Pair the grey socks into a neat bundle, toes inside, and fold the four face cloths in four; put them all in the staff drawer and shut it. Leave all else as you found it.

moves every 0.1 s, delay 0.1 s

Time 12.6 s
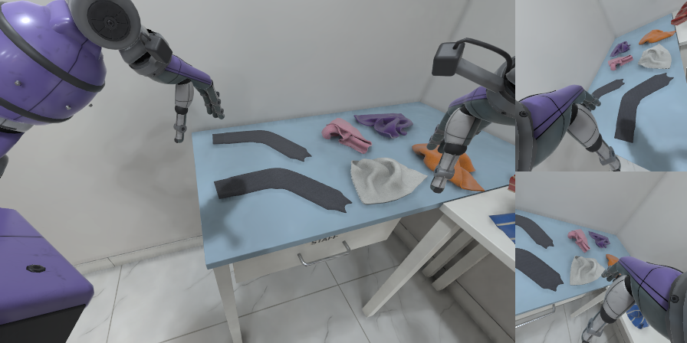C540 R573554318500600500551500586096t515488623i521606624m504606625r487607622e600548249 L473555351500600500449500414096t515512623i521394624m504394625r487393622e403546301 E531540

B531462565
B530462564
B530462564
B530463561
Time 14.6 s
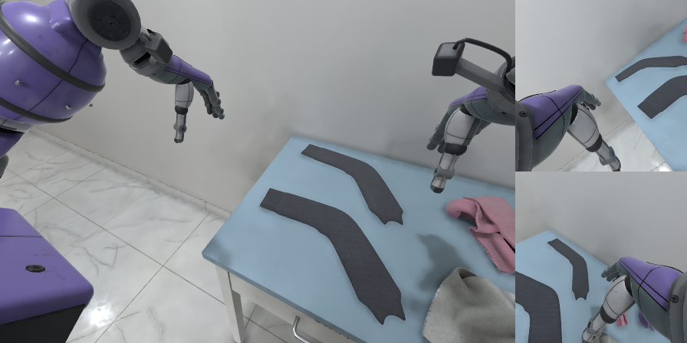C540 R573554318500600500551500586096t515488623i521606624m504606625r487607622e600548249 L473555351500600500449500414096t515512623i521394624m504394625r487393622e403546301 E531540

B505492513
B504494508
B502497505
hold
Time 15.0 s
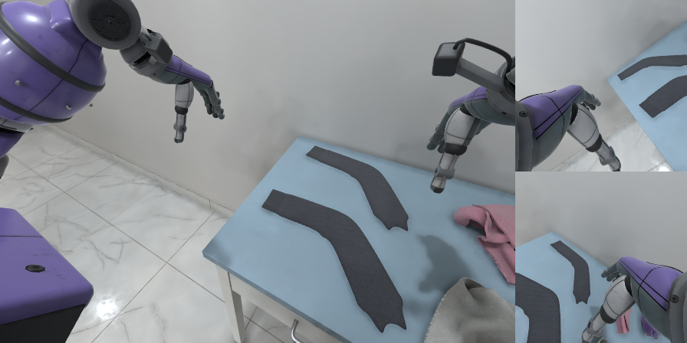C540 R573554318500600500551500586096t515488623i521606624m504606625r487607622e600548249 L473555351500600500449500414096t515512623i521394624m504394625r487393622e403546301 E531540

hold
hold
hold
hold
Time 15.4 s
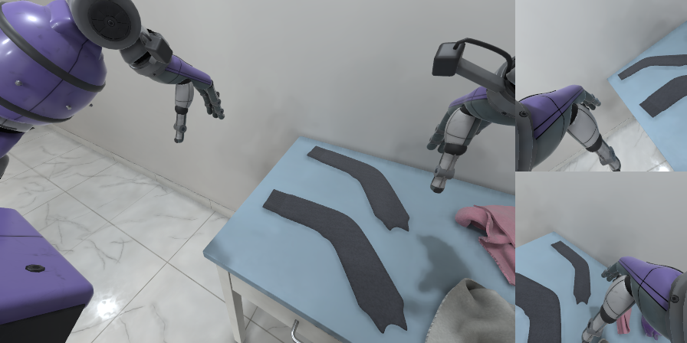C540 R573554318500600500551500586096t515488623i521606624m504606625r487607622e600548249 L473555351500600500449500414096t515512623i521394624m504394625r487393622e403546301 E531540

E492505
E468518
E436535
E409550
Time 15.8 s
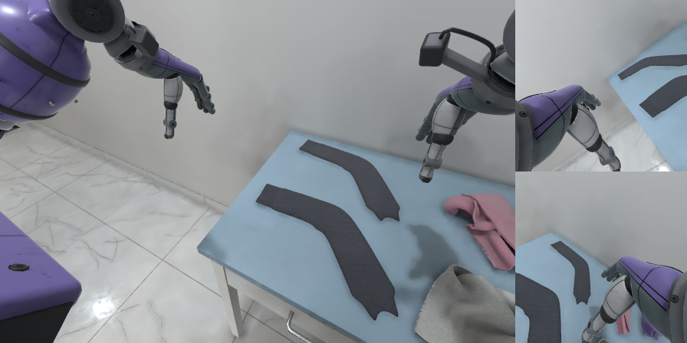C544 R563552326500600500541500591096t515488623i521606624m504606625r487607622e597547260 L459554347500600500459500409096t515512623i521394624m504394625r487393622e395544290 E525544

E399556
E409550
E437534
hold
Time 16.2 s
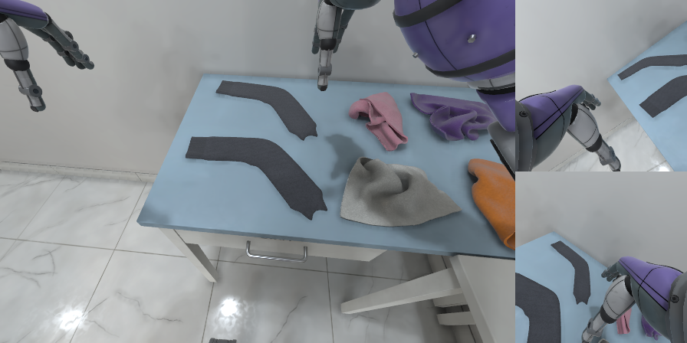C556 R522548343500600500504500600096t515488623i521606624m504606625r487607622e578542296 L418550324500600500497500400096t515512623i521394624m504394625r487393622e380540247 E503556

hold
hold
hold
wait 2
E500501
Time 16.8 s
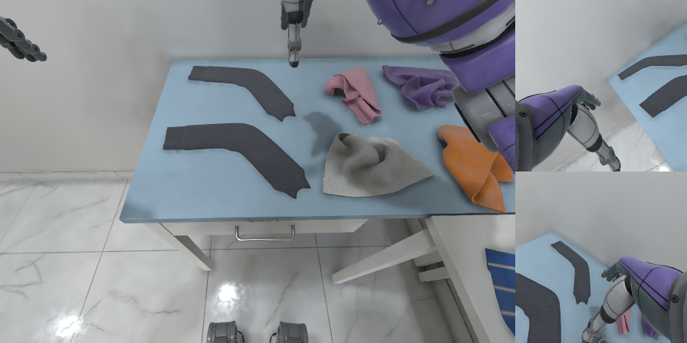C557 R516548345500600500499500600096t515488623i521606624m504606625r487607622e575542299 L414549321500600500501500400096t515512623i521394624m504394625r487393622e380540242 E500557

E500512
E500532
E500547
E500545
hold
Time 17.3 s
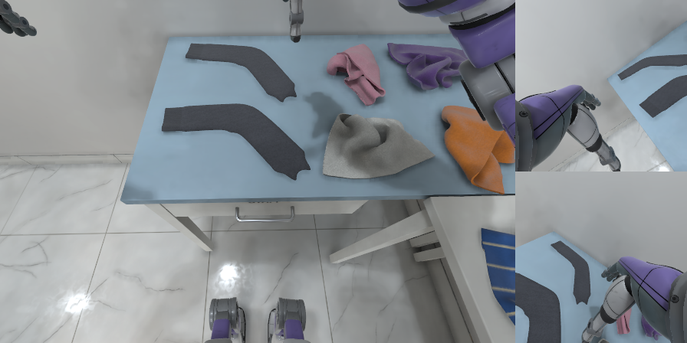C565 R516546346500600500499500600096t515488623i521606624m504606625r487607622e576540301 L414547323500600500501500400096t515512623i521394624m504394625r487393622e380537244 E500565

hold
hold
hold
hold
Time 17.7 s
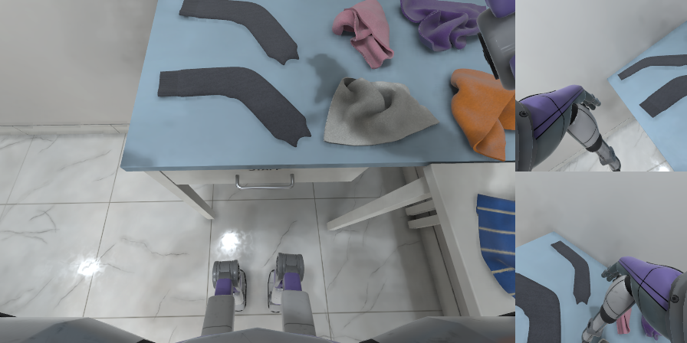C569 R517545348500600500499500600096t515488623i521606624m504606625r487607622e576539302 L414546324500600500501500400096t515512623i521394624m504394625r487393622e380536245 E500569

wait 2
B504500500
B516500501
B531500502
B545500503
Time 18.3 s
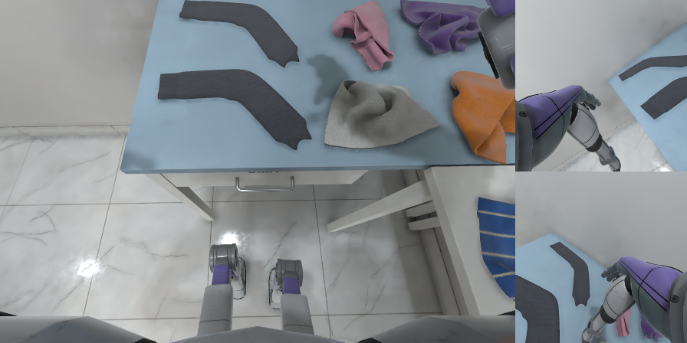C569 R517544348500600501499499600096t515488623i521606624m504606625r487607622e576539303 L414546324500600500501500400096t515512623i521394624m504394625r487393622e380536246 E500569

B553500503
B554500503
B546501503
B534501503
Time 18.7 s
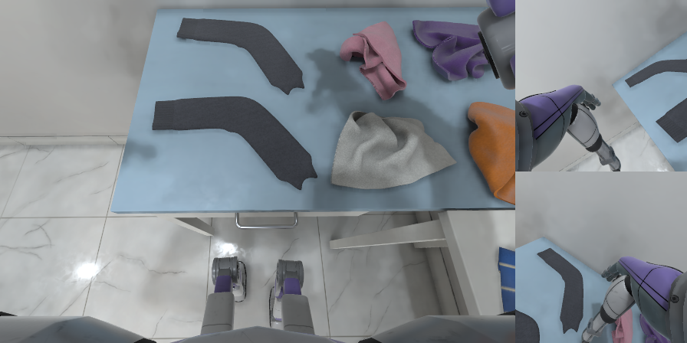C569 R517545347500600500500500600096t515488623i521606624m504606625r487607622e575539301 L414546324500600499501499400096t515512623i521394624m504394625r487393622e380536244 E500569

B519500502
hold
hold
hold
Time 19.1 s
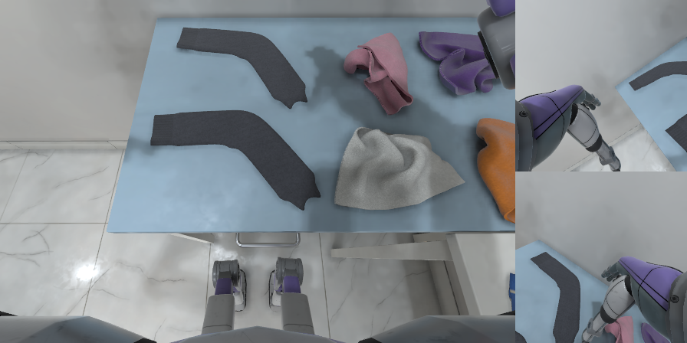C569 R517544348500600500499500600096t515488623i521606624m504606625r487607622e575539302 L414546324500600499501499400096t515512623i521394624m504394625r487393622e380536246 E500569

hold
hold
hold
hold
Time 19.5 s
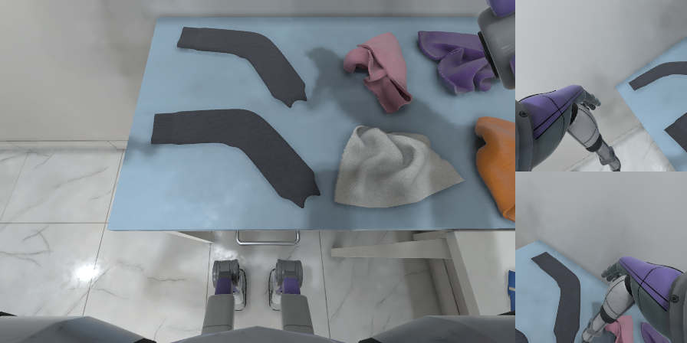C569 R517545348500600500499500600096t515488623i521606624m504606625r487607622e576539302 L414546324500600500501500400096t515512623i521394624m504394625r487393622e380536245 E500569

hold
hold
E500498
E500481
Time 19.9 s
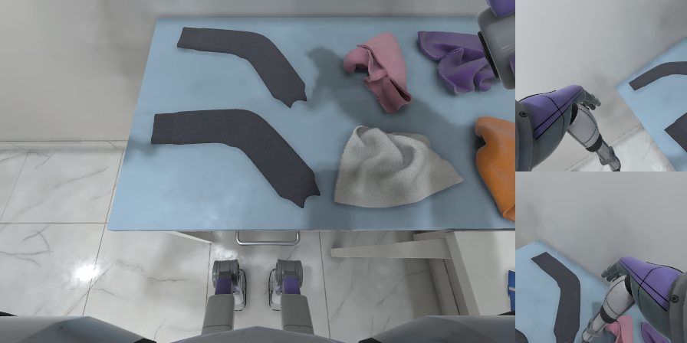C569 R517545348500600500499500600096t515488623i521606624m504606625r487607622e576539302 L414546324500600500501500400096t515512623i521394624m504394625r487393622e380536245 E500569

E500452
E500422
E500407
E500412
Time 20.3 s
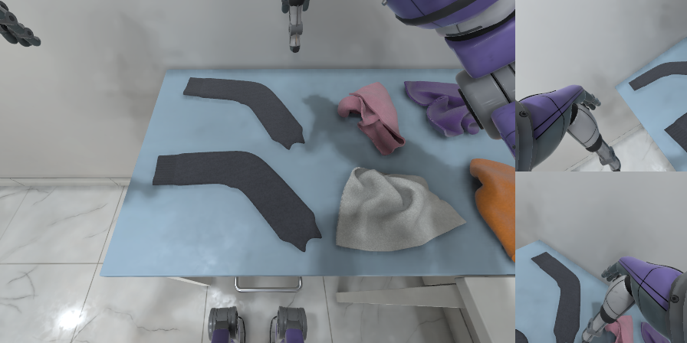C554 R516549344500600500499500600096t515488623i521606624m504606625r487607622e575543299 L414550320500600500501500400096t515512623i521394624m504394625r487393622e380541241 E500554

E500438
hold
hold
hold
